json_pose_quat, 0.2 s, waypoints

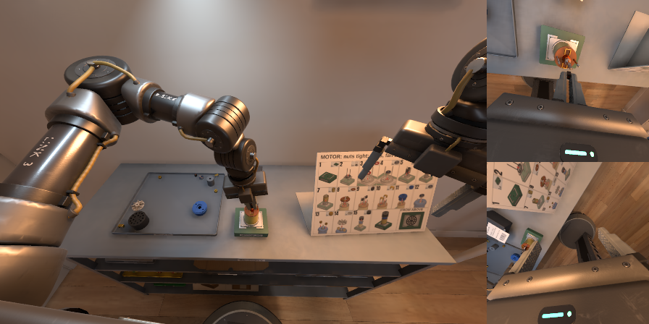R 359 -267 340, 0 0 -100, -63 -77 0, 110. L 411 13 159, 2 -20 -98, 9 -98 20, 7. Base. Camera 133 9 590, 73 8 -67, 11 -99 0
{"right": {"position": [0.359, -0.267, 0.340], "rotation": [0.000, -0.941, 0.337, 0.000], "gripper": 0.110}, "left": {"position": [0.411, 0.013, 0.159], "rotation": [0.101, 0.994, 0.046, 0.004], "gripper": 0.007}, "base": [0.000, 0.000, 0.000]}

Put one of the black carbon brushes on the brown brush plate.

{"right": {"position": [0.359, -0.267, 0.339]}, "left": {"position": [0.410, 0.014, 0.138], "rotation": [0.101, 0.994, 0.045, 0.005], "gripper": 0.000}}
